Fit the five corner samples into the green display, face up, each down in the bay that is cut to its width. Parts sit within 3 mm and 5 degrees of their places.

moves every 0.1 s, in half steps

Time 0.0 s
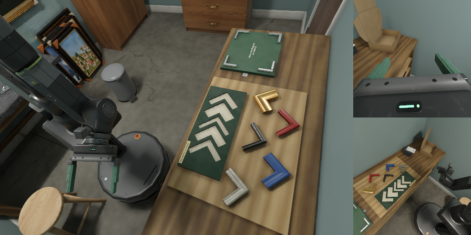C556 R411629278490532406402481503110e389525345

R498500501
B499504500
B498513500
B497526500
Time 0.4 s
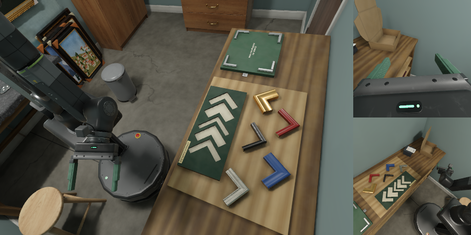C556 R413629281490532406402481503110e390525347

B495539500
B493549500
B492556500
B491560500
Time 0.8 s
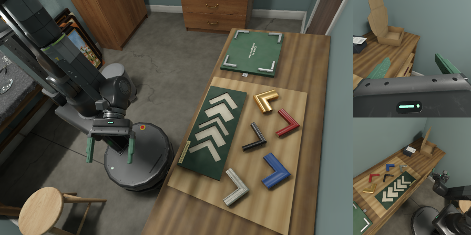C556 R423629302490532406402481503110e399525366

B491561500
B492559500
B492555500
B493548500
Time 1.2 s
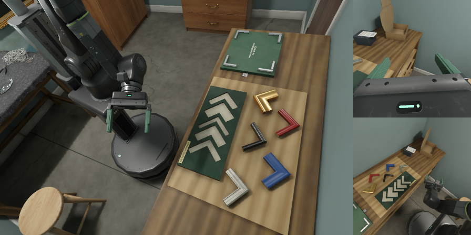C556 R434629325490532406402481504110e410525390

B495538500
B497526500
R498500495 B498513500
hold
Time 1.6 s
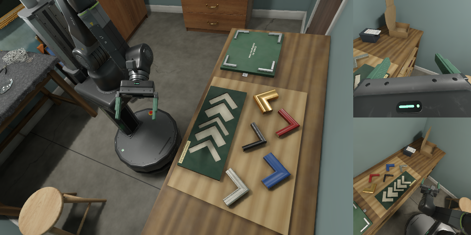C556 R438629334490532406402481504110e415525401

hold
hold
hold
hold
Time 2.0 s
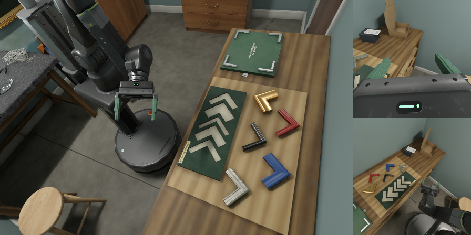C556 R437629334490532406402481503110e415525401

hold
hold
R517504504502498499460
R537510505502496499460
R558514507504496498460
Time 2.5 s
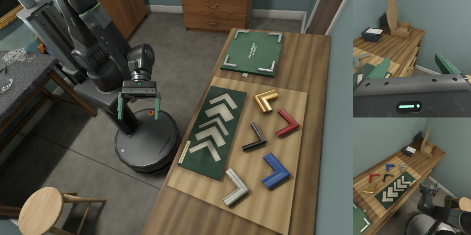C556 R441630334492532406402481502104e417526401

R575520511505494498460
R589524513507492495465
R600526515507490495500
R605526515507490497500
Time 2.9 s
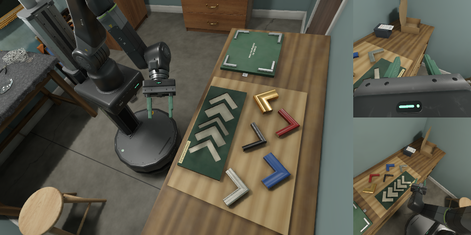C556 R461635337498537407401484496047e428531403

R605528515509490496500
R605528515509490496500
R605526515507490497500
R605526515507490497500
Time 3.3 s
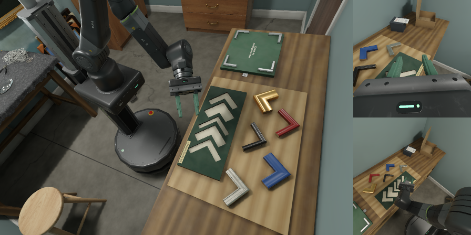C556 R484642340505542410402486488047e440537405

R606528517509490496500
R603526516509490496500
R603526516507490497500
R603526516507490497500
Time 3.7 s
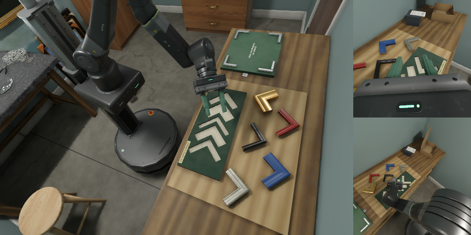C556 R508648343512548413402489481047e450546407

R605526515509490496500
R603526516509490496500
R603526516507490497500
R603526516507490497500
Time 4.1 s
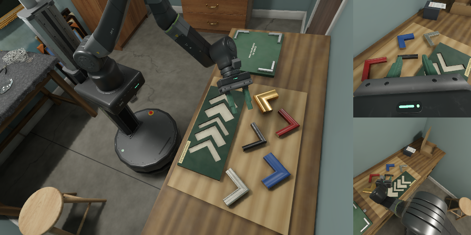C556 R531654347519553417404493473047e461556409

R603526516507490497500
R603526516507490497500
R603526516509490496500
R600524515509490496500
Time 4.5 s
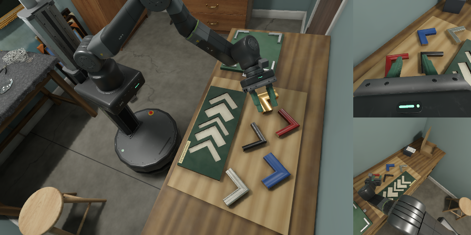C556 R555661350526558422406497466047e471570411

R595522513507490497500
R577518512506492499500
R559514509504494498500
R539508505504496498500
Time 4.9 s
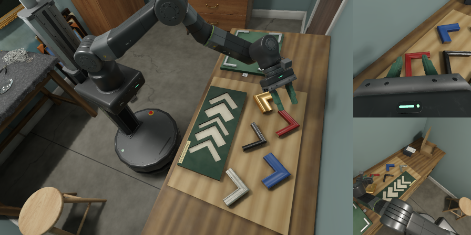C556 R573665353530561427408499461047e478584413

R523504503502496499500
R509500500
hold
R497498499
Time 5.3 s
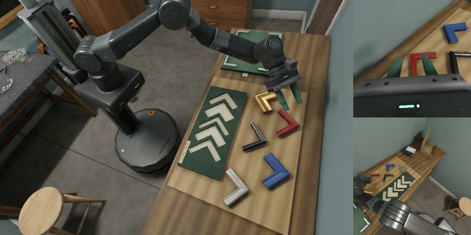C556 R577666354532561428409500459047e479587413

hold
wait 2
R495496498
hold
hold
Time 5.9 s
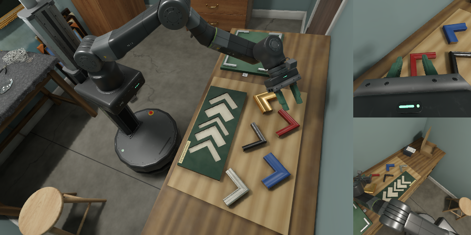C556 R576666353532561428409500459047e479587413

hold
R500508491
R504518483502502499500
R505530481
R504536483
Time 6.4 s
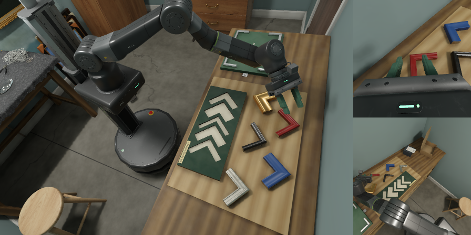C556 R577670351531562428408500460047e480591411

R501540488
R499540494
R498536496
R497530499
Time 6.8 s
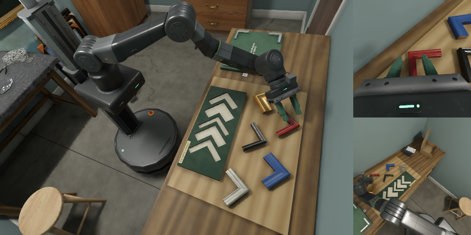C556 R578679349531562428408500460047e482598410

R498522501
R496516502
hold
R497500499
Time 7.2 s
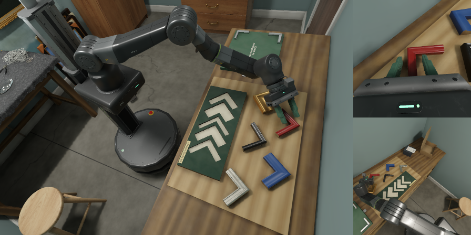C556 R578683349531562428408500460047e483601410

hold
hold
R497496499500500500460
R497496499500500500460
R498498501499500498460
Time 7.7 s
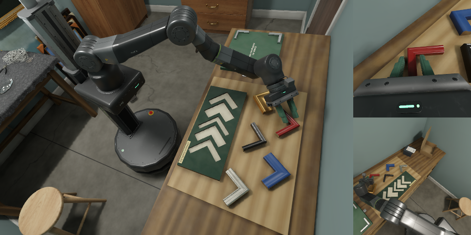C556 R578683349531562428408500460026e483601410

R498498501499500498463
R496498500500500500500
hold
R497496499
R497484499
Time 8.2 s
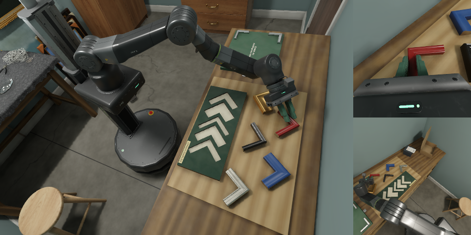C556 R578683349531562428408500460019e483601410

R496472500
R488462499500494504500
R478460494500488509500
R463466490501480513500
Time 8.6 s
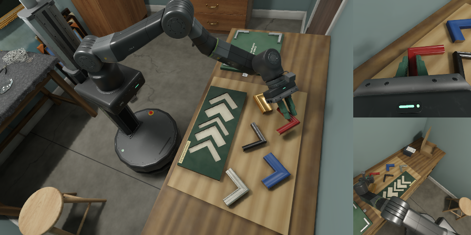C556 R575675348533563430411496454019e481593409

R451480489501472517500
R447488488502468519500
R445490489503468516500
R442492488505468515500
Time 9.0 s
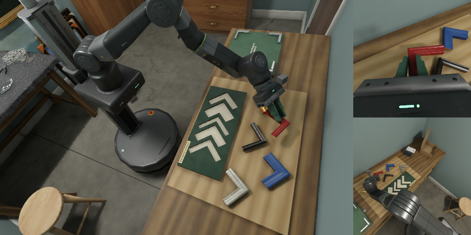C556 R564673346540568439426486435019e473577404

R442492488504468514500
R440492487504468514500
R438494488506466513500
R437494486507466510500
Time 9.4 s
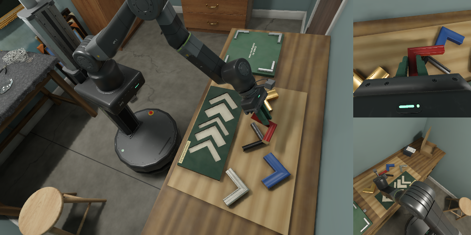C556 R551672343547575453446482417019e465566397

R435494487506466508500
R431494487507466506500
R427496488508464503500
R425498489507464501500
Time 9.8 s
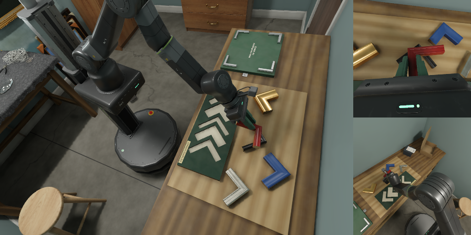C556 R536671340554579471471485405019e454557388

R425498487507464501500
R425498487508466499500
R420500487509466496500
R418498488509466492500
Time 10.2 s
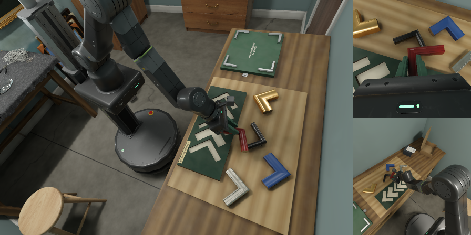C556 R520670337561578491497491400019e443552378

R417498486509466490500
R419498485510468487500
R417500486511468486500
R417502486510470483500
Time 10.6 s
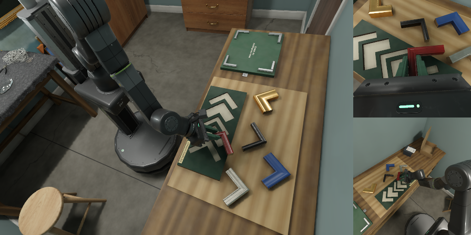C556 R502670334569572512521497402019e431552365

R422504486509472481500
R434512490510478483500
R451520493510484487500
R475526498506492493500
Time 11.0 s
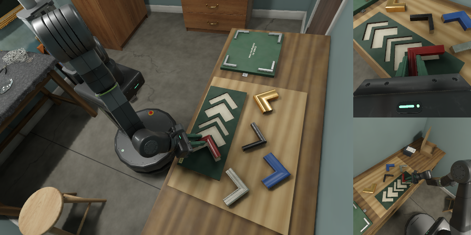C556 R489674331574562527535500406019e422557352

R491526500
R499516503
R501506502
hold
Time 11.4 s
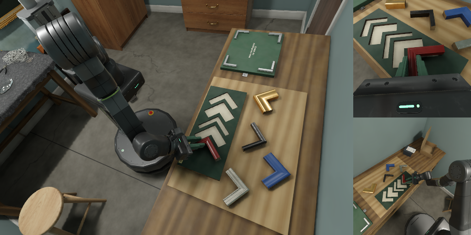C556 R489677331574562528535500406019e422560349

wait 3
R500498504
R502498505
hold
hold
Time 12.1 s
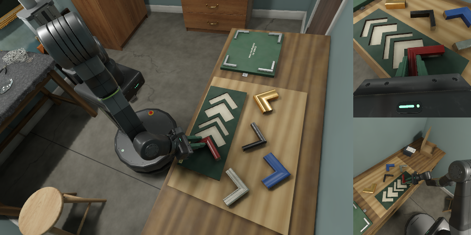C556 R489677331574562528535500406019e423560350

hold
R499500503
R501504502
R501508502
R501508502
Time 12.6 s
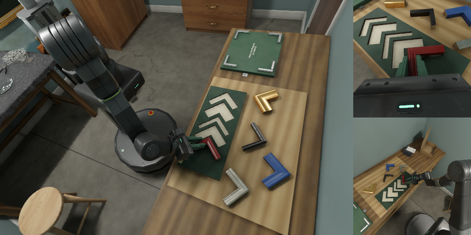C556 R489679331574562528535501406019e423561349

R499508503
R499508503
R499506503
R501506502
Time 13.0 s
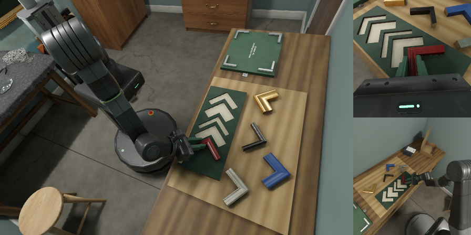C556 R489680331574562528535500406019e424563348

R499504503
R499502503
hold
hold
R499498503500500500539
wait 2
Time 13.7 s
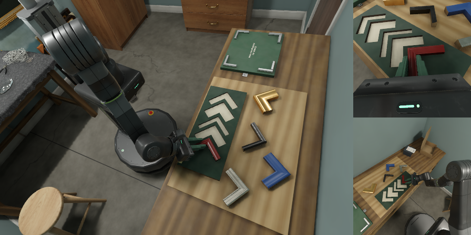C556 R489681331574562527535500406019e424564348

hold
hold
hold
hold
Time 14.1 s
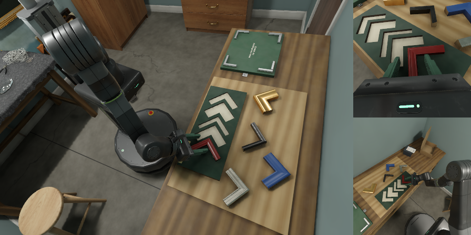C556 R489681331574562528535500406058e424563348

R498492501
R501482502
R501470502
R504460500498502501500
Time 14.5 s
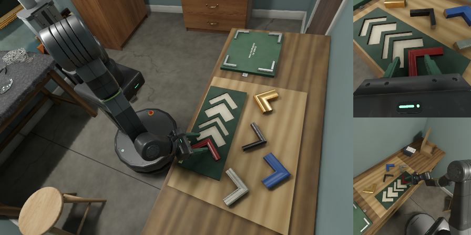C556 R489678331574562528535500406058e423561349

R519466494496510506500
R539480489495518513500
R552492484493526518500
R557494480493530518500
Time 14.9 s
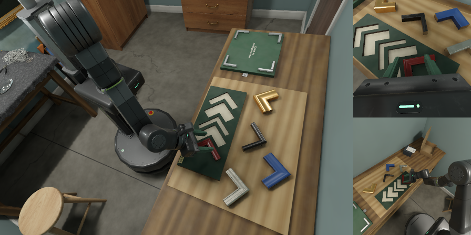C556 R495673329572567519525500403058e426556357

R557494481494534516500
R557496480495536513500
R557496480494536511500
R557496480493536510500
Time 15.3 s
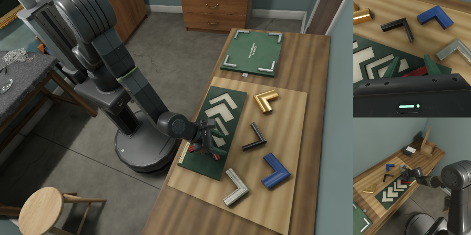C556 R510672323564576495497497400058e435554365

R553496481494538507500
R553496481495538504500
R553496481495538502500
R553496481493538499500
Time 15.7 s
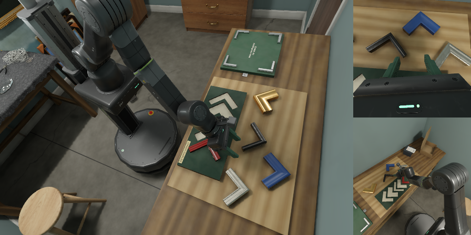C556 R522672319557578475469493405058e443557371

R550496480494538496500
R549498483494536496500
R549496483493536494500
R549494483493536490500
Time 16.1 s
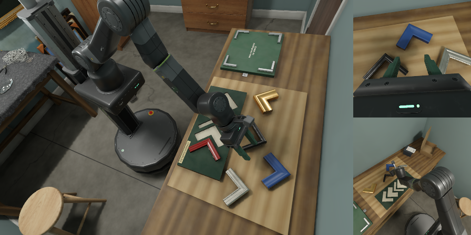C556 R533672315549575457443490418058e453562376

R547494482493536488500
R545496483493536488500
R544498485494534485500
R541498484494534485500
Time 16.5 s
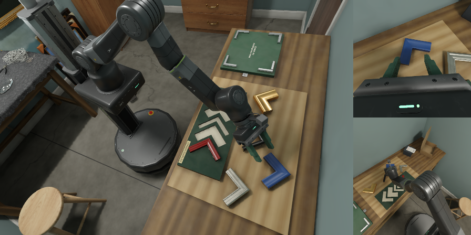C556 R543672311542569441423494437058e460570379

R535498485494530485500
R528500490494524487500
R519502494496516491500
R512502497497510493500
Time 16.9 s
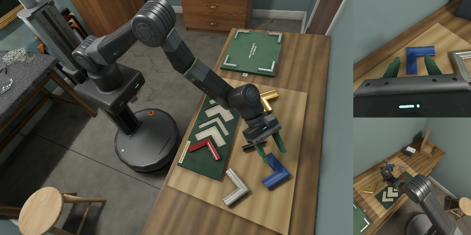C556 R550672308536563431412499453058e466578382

R505500498498506496500
hold
R498498501
hold
